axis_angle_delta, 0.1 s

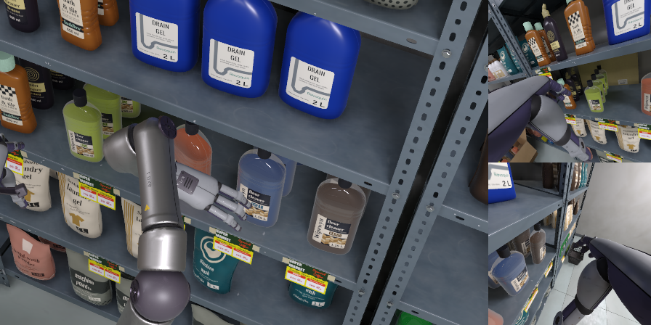R 355 -420 326, 35 -17 -92, -45 -89 -1, 106, tips 16 -39 117, 31 141 118, 5 142 119, -20 141 115. L 414 -33 321, 35 -26 -90, -93 -20 -31, 106, tips 17 12 136, 28 -115 137, 5 -116 138, -18 -116 134. Camera -635 -366 1674, 62 -8 -78, -4 -100 7

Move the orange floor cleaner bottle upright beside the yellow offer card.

right position: 2.0 2.2 -1.9; rotation: -0.60 -0.75 -0.28 4.7; thumb: 0.0 0.4 0.3; index: 0.0 -0.4 0.3; middle: 0.0 -0.2 0.2; ring: 0.0 -0.3 0.3
left position: 0.1 3.4 -0.1; rotation: 0.13 0.71 0.69 0.1
